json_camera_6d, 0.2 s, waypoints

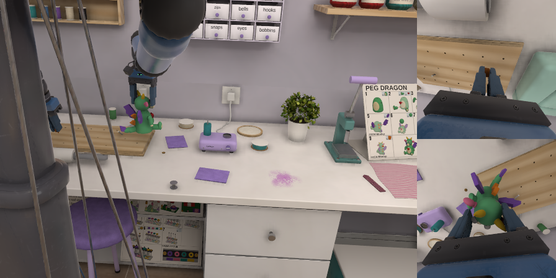R -247 -142 1324, -5 92 38, -97 -13 19, 65. L -583 -45 1338, 13 76 63, -97 -3 22, 11. Base. Camera 626, 4 -91 -42
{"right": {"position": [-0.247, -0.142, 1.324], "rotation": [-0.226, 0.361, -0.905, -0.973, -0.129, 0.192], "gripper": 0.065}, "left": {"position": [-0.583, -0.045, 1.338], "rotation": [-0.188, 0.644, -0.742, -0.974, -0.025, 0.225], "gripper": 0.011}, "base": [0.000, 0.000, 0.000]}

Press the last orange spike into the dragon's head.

{"right": {"position": [-0.247, -0.144, 1.323], "rotation": [-0.226, 0.361, -0.905, -0.973, -0.130, 0.192], "gripper": 0.026}, "left": {"position": [-0.533, -0.058, 1.333], "rotation": [-0.313, 0.775, -0.549, -0.880, -0.019, 0.474], "gripper": 0.000}, "base": [0.000, 0.000, -0.001]}
